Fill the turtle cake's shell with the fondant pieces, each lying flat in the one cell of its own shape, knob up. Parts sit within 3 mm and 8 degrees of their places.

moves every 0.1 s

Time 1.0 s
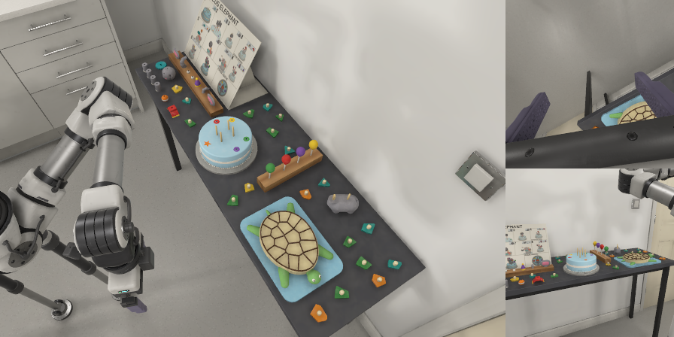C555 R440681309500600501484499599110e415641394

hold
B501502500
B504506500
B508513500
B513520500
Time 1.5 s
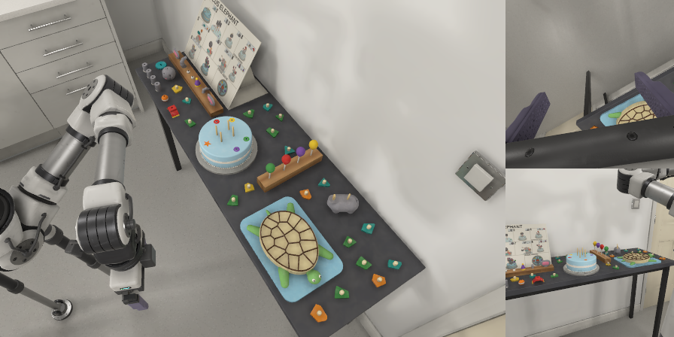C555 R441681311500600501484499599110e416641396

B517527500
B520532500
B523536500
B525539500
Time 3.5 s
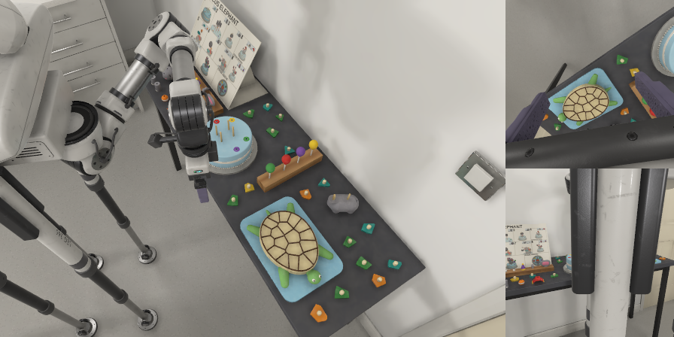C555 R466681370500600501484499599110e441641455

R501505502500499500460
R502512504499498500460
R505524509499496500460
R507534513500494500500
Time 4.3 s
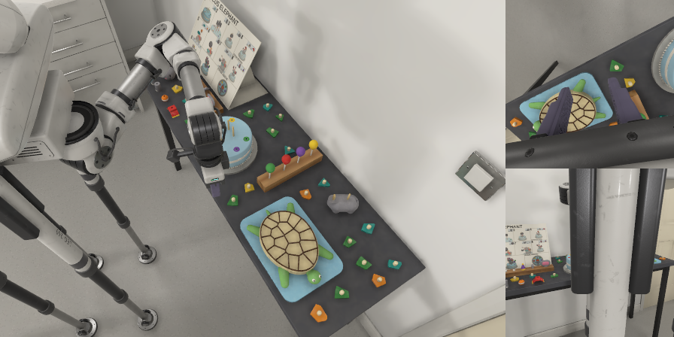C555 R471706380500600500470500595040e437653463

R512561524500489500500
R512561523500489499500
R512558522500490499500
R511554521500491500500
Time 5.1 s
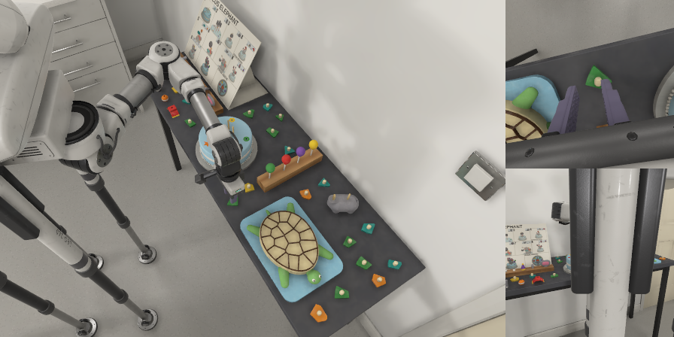C555 R479748396500600500448500585029e430674470

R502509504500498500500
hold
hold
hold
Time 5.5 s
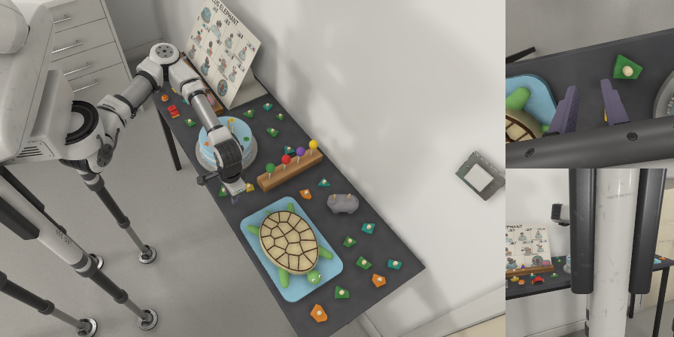C555 R480750397500600500446500584029e430675470

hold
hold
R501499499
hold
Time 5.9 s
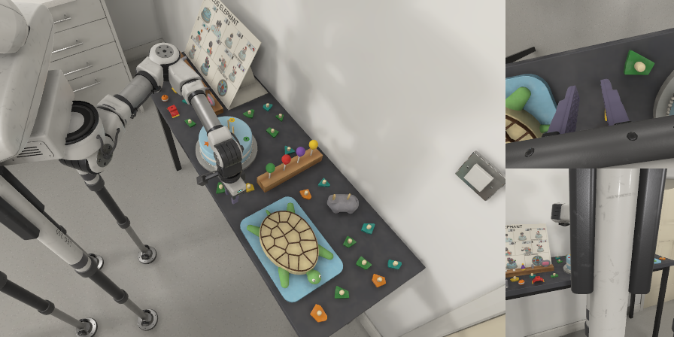C555 R480750397500600500446500584029e430675470

hold
hold
R498501503500495500500
R495501506500489500500
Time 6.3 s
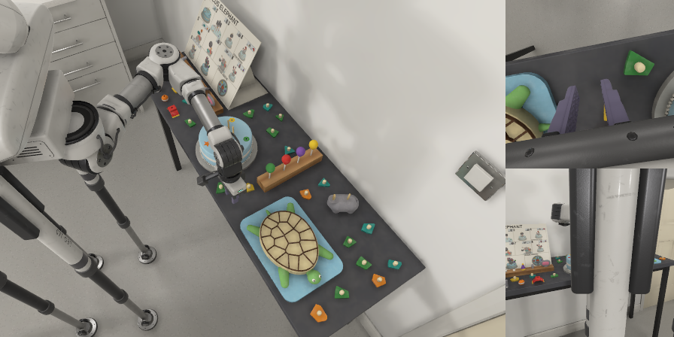C555 R479750397500600500442500582029e430675470

R491502512500480500500
R489503517500473500500
R487504521500467500500
R485503521500465500500
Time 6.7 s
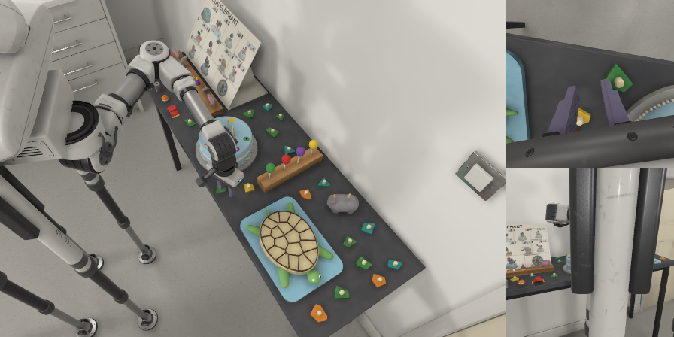C555 R475751404500600500416500554029e422675473

R486503521500466501500
R487503519500469501500
R490503515500476500500
R493502510500484500500
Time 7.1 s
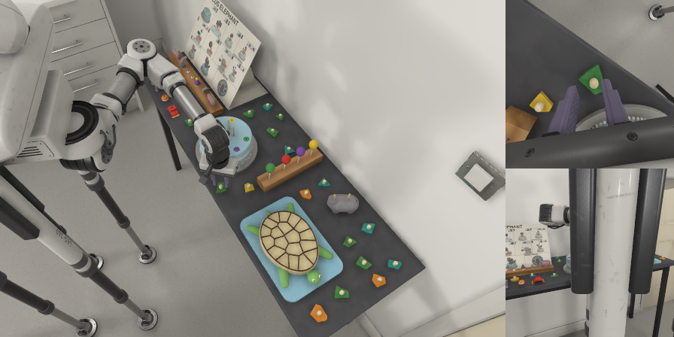C555 R470752411500600500402500517029e411676476

R497501505500492500500
hold
R500500500
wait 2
R499509500
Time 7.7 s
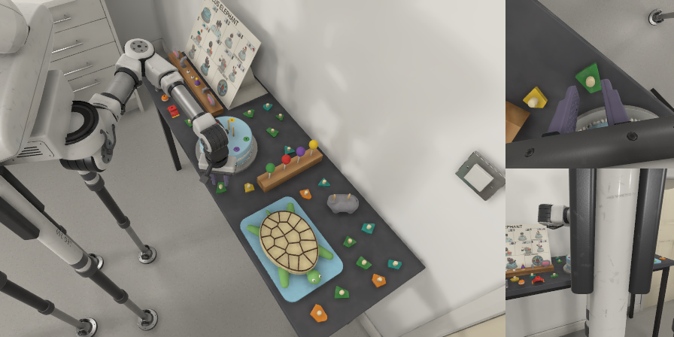C555 R469752412500600500401500513029e409676477

R499517500500500500492e501513499
R499517500
R500511500
R500505500
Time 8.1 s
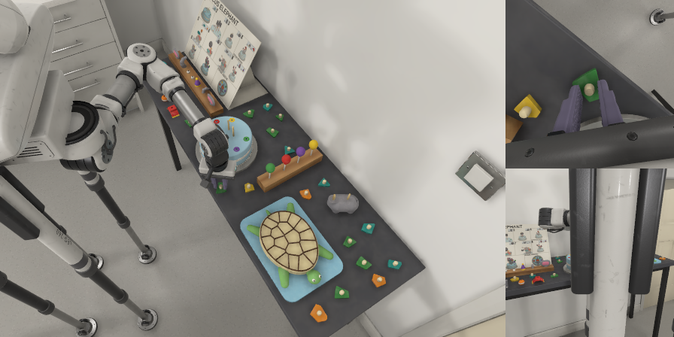C555 R469758412500600500401500513021e409680477

hold
R500501500
R500500500500500500479
R500500500
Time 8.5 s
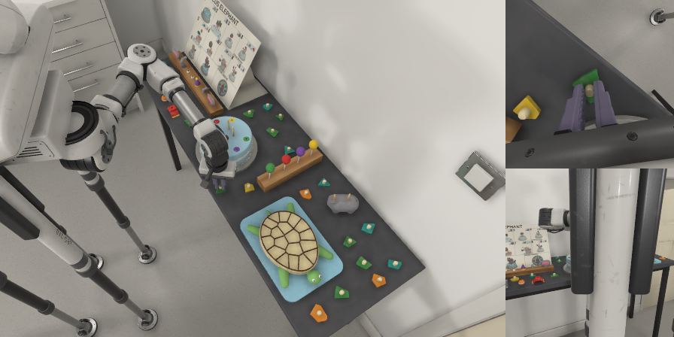C555 R469759412500600500401500513012e410680477

hold
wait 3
R500495500
R502489499500499500500
R509482493500493500500
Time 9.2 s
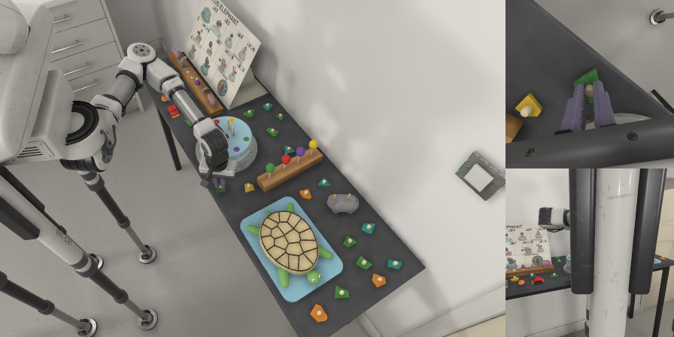C555 R469757412500600500401500513011e410679477

R519479486500485501500
R531478477500477501500
R541480471500472500500
R548482465500467500500
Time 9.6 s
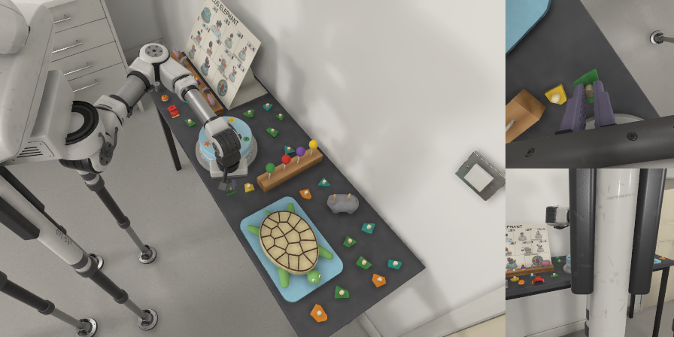C555 R481748403500600500401500484011e424678473

R553484461500464500500
R556487459500461500500e561504463
R558489458500459500500e557502460
R558493458500459500500e553502456
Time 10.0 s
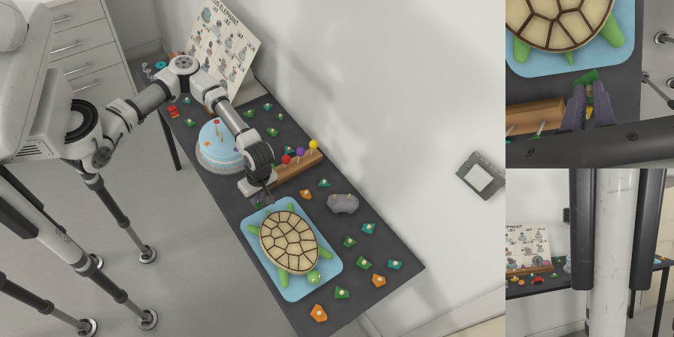C555 R503742388499600500423499436011e448678459

R558496458500459500500
R556498460500461499500
R553501462501464499500
R546504467501469499500
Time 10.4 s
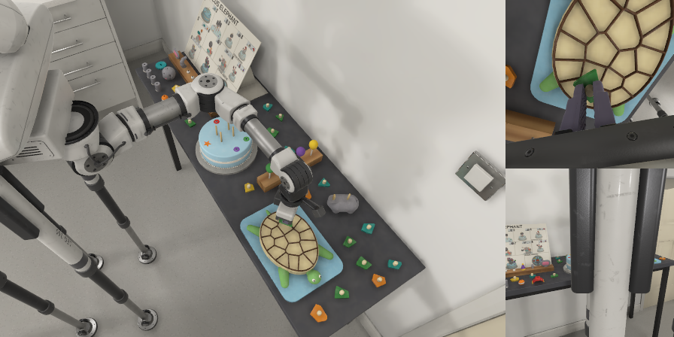C555 R525741371499600500467500405011e467679439

R539506473500474499500
R528509482500482499500
R518509489500488499500
R508507496
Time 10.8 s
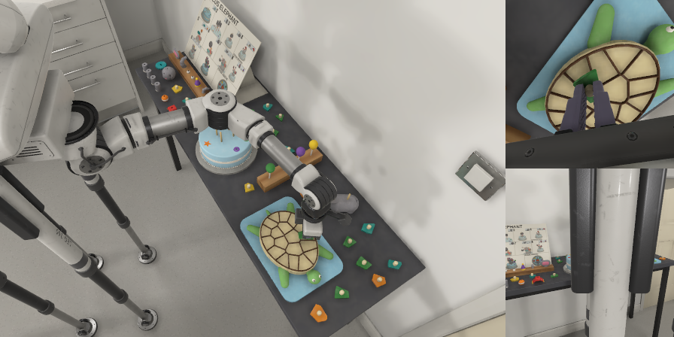C555 R537744362499600500495500400011e474680426

hold
hold
hold
hold
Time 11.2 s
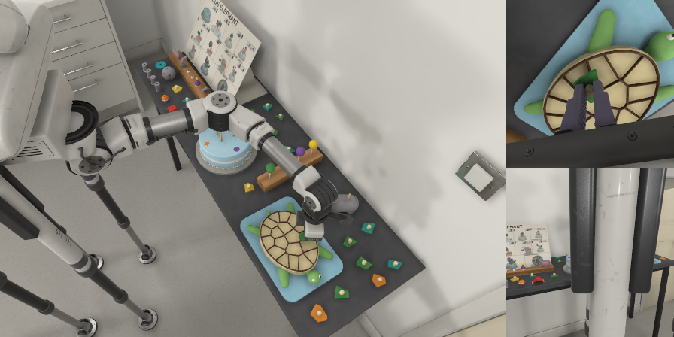C555 R538745362500600500496500400011e474680425

R502498503
R503496507500499500500
R503496509
R502500508
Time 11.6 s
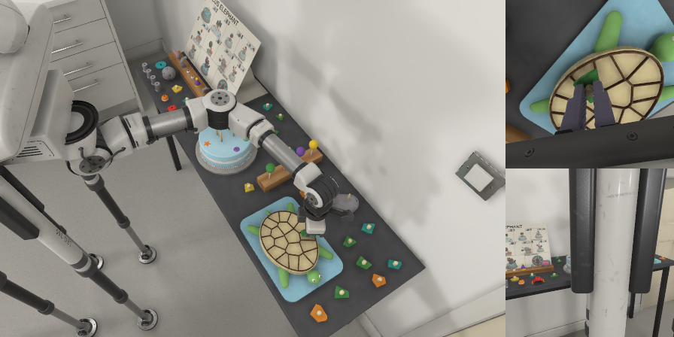C555 R539744365500600500497500400011e474680426

R502508505
R501515502
R500515500
R500511500
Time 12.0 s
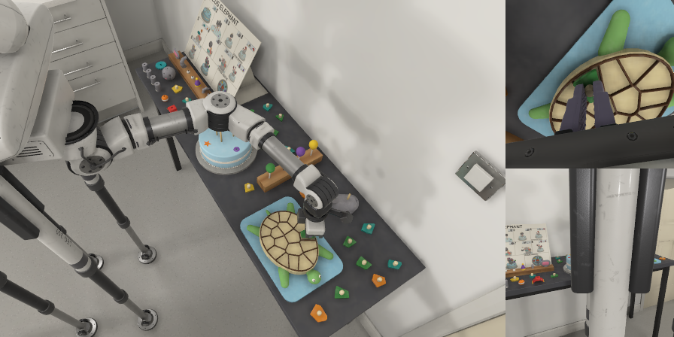C555 R539749366500600500497500400011e473682426

R500507500
R500505500500500500510
R500503500500500500509
hold
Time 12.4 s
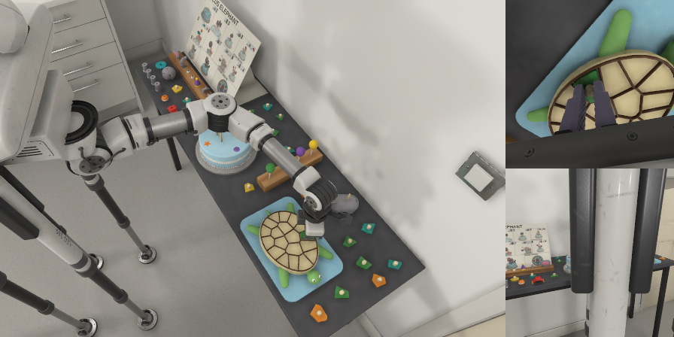C555 R539750366500600500497500400019e473683426

hold
hold
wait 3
R500492500
R500485502
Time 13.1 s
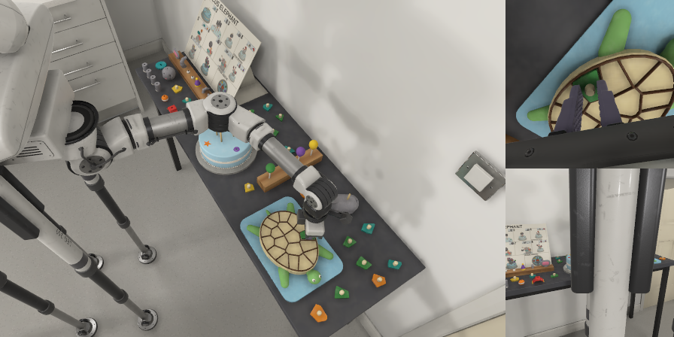C555 R539748366500600500497500400020e473683426

R501481512500499500500
R503484524500497500509
R505489538500495500500
R505497548500494500500
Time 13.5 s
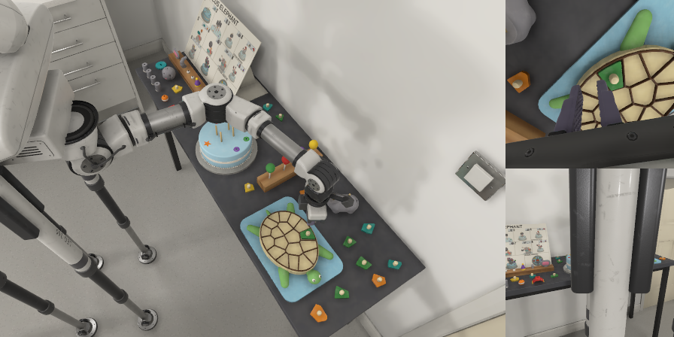C555 R541743377500600500502500400022e471679432

R505506554500494500500
R505512555500494500500
R504517552500494500500
R503519546500495500500e487512517
